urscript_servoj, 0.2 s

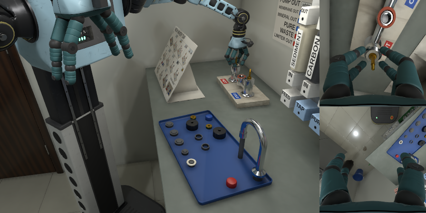R joints -22 134 47 119 -47 84 143, 366 -186 445, 0 0 -100, 0 100 0, 112, tips 19 -66 131, 19 66 131, -19 66 131, -19 -66 131. L joints 49 92 -83 59 -70 61 -154, 287 699 126, 0 0 -100, -44 -90 0, 28, tips 19 22 131, 19 -22 131, -19 -22 131, -19 22 131. Torso joints 828. Base. Camera 717 -435 586, -56 66 -51, 79 61 -7
servoj([-0.3792, 2.3383, 0.8172, 2.0808, -0.8203, 1.4593, 2.4945]) # right
rq_move(0) # right
set_thumb([0.019, -0.066, 0.131]) # right
set_index([0.019, 0.066, 0.131]) # right
set_middle([-0.019, 0.066, 0.131]) # right
set_ring([-0.019, -0.066, 0.131]) # right
servoj([0.8512, 1.5998, -1.4573, 1.0336, -1.2134, 1.0730, -2.6888]) # left
rq_move(191) # left
set_thumb([0.019, 0.022, 0.131]) # left
set_index([0.019, -0.022, 0.131]) # left
set_middle([-0.019, -0.022, 0.131]) # left
set_ring([-0.019, 0.022, 0.131]) # left
set_torso([0.828])
set_base([0.000, 0.000, 0.0000])

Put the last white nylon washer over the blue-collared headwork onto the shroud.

servoj([-0.3774, 2.3352, 0.8162, 2.0831, -0.8212, 1.4598, 2.4945]) # right
servoj([0.8972, 1.7336, -1.3718, 1.2357, -1.2953, 1.1698, -2.6378]) # left
set_thumb([0.018, 0.022, 0.131]) # left
set_middle([-0.019, -0.023, 0.131]) # left
